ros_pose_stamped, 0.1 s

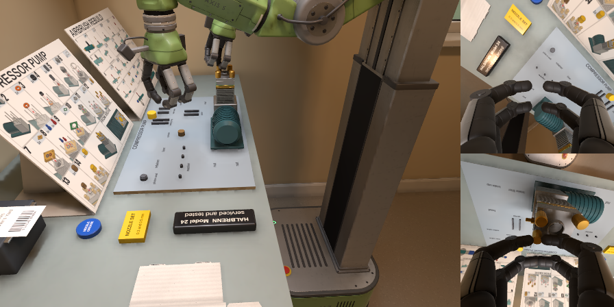R 395 -55 997, 27 5 -96, -19 98 0, 10, tips 18 -12 131, 18 14 130, -18 6 129, -18 -4 129. L 490 239 1012, 0 0 -100, 65 -76 0, 15, tips 19 15 131, 18 -16 131, -18 -15 130, -18 15 130. Base. Camera 389 846 1278, -4 -83 -55, -100 5 0
right_pose: {position: {x: 0.3955, y: -0.0549, z: 0.9973}, orientation: {x: -0.093, y: 0.986, z: 0.013, w: 0.139}}
right_gripper: {position: 0.0100}
right_thumb: {thumb_x: 0.0176, thumb_y: -0.0125, thumb_z: 0.1306}
right_index: {index_x: 0.0184, index_y: 0.0135, index_z: 0.1303}
right_middle: {middle_x: -0.0184, middle_y: 0.0056, middle_z: 0.1287}
right_ring: {ring_x: -0.0184, ring_y: -0.0044, ring_z: 0.1289}
left_pose: {position: {x: 0.4896, y: 0.2387, z: 1.0120}, orientation: {x: -0.938, y: -0.345, z: -0.001, w: 0.000}}
left_gripper: {position: 0.0149}
left_thumb: {thumb_x: 0.0186, thumb_y: 0.0154, thumb_z: 0.1308}
left_index: {index_x: 0.0184, index_y: -0.0155, index_z: 0.1308}
left_middle: {middle_x: -0.0184, middle_y: -0.0153, middle_z: 0.1304}
left_ring: {ring_x: -0.0184, ring_y: 0.0148, ring_z: 0.1303}
base: {forward: 0.0000, left: 0.0000, turn_left: 0.000}

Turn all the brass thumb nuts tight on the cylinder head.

right_pose: {position: {x: 0.3971, y: -0.0600, z: 0.9967}, orientation: {x: 0.026, y: 0.990, z: -0.004, w: 0.139}}
right_gripper: {position: 0.0000}
right_thumb: {thumb_x: 0.0181, thumb_y: 0.0051, thumb_z: 0.1174}
right_index: {index_x: 0.0184, index_y: -0.0155, index_z: 0.1082}
right_middle: {middle_x: -0.0184, middle_y: -0.0194, middle_z: 0.1086}
right_ring: {ring_x: -0.0184, ring_y: 0.0200, ring_z: 0.1085}
left_pose: {position: {x: 0.4904, y: 0.2388, z: 1.0116}, orientation: {x: -0.939, y: -0.345, z: 0.000, w: 0.000}}
left_thumb: {thumb_x: 0.0186, thumb_y: 0.0152, thumb_z: 0.1307}
left_index: {index_x: 0.0184, index_y: -0.0156, index_z: 0.1310}
left_middle: {middle_x: -0.0184, middle_y: -0.0145, middle_z: 0.1304}
left_ring: {ring_x: -0.0184, ring_y: 0.0151, ring_z: 0.1305}
base: {forward: 0.0001, left: 0.0000, turn_left: 0.000}
